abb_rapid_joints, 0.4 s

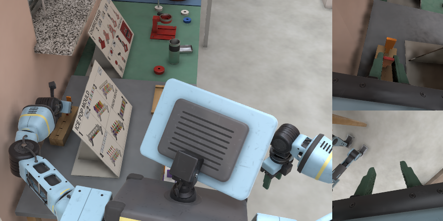R joints -36 120 83 123 106 -95 11, 417 -268 193, 0 -1 -100, 79 -62 1, 54. L joints 119 62 -99 56 -79 32 -8, 711 602 99, 75 3 -66, 3 -100 -1, 20. Torso joints 344. Base. Camera -515 -68 1316, 72 13 -68, 20 -98 2
T_ROB_R: MoveAbsJ [-35.7,119.6,83.2,123.4,106.3,-94.9,11.0], vmax, fine, tool0;
T_ROB_R: g_MoveTo 53.6;
T_ROB_L: MoveAbsJ [119.4,62.1,-99.3,56.1,-79.2,31.6,-8.0], vmax, fine, tool0;
T_ROB_L: g_MoveTo 19.9;
Set_torso [344.5];
Set_base [0.0,0.0,0.0];

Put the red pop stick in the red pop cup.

T_ROB_L: MoveAbsJ [122.5,62.6,-98.9,57.1,-80.9,34.8,-6.8], vmax, fine, tool0;
T_ROB_L: g_MoveTo 9.9;
Set_base [0.1,0.2,0.0];
